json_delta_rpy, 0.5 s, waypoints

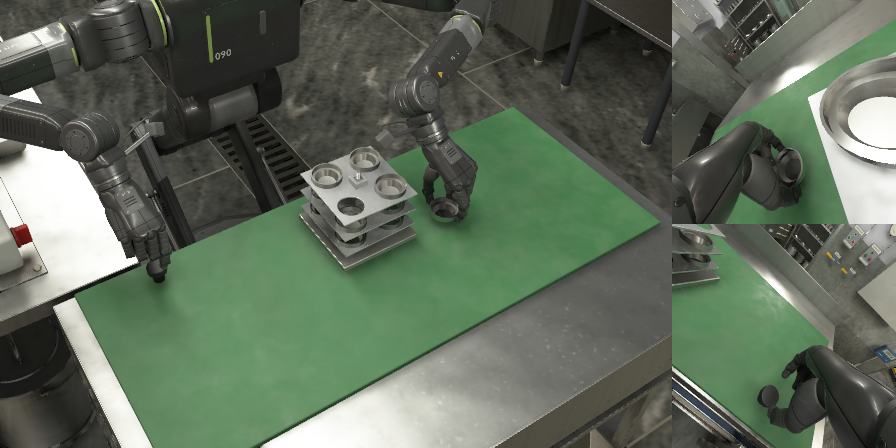R 406 -346 82, 0 0 -100, 99 13 0, 29, tips 15 17 124, 15 77 125, 6 44 75, -10 41 66, -21 39 60. L 548 173 37, 0 0 -100, -97 -25 0, 35, tips 15 -12 124, 15 -81 126, 6 -43 74, -10 -40 66, -22 -39 60. Base. Camera 1326 -574 1079, -58 38 -72, 54 84 1

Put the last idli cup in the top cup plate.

{"right": {"position": {"x": 0.2, "y": 0.2, "z": 0.0}, "thumb": {"thumb_x": -0.1, "thumb_y": 0.3, "thumb_z": 0.0}, "index": {"index_x": 0.0, "index_y": 0.2, "index_z": 0.0}, "middle": {"middle_x": 0.0, "middle_y": 0.7, "middle_z": 0.1}, "ring": {"ring_x": 0.0, "ring_y": 0.0, "ring_z": -0.5}, "little": {"little_x": 0.6, "little_y": -0.3, "little_z": -0.5}}, "left": {"position": {"x": 0.0, "y": -0.2, "z": 8.2}, "grip": 0.19, "thumb": {"thumb_x": 0.6, "thumb_y": -8.2, "thumb_z": -1.0}, "index": {"index_x": 1.6, "index_y": 9.1, "index_z": -1.0}, "middle": {"middle_x": 0.0, "middle_y": -0.1, "middle_z": -4.4}, "ring": {"ring_x": 0.0, "ring_y": 0.0, "ring_z": -4.4}, "little": {"little_x": 1.0, "little_y": 0.0, "little_z": -3.0}}, "base": {"forward": -0.1, "left": 0.1, "turn_left": 0.0}}
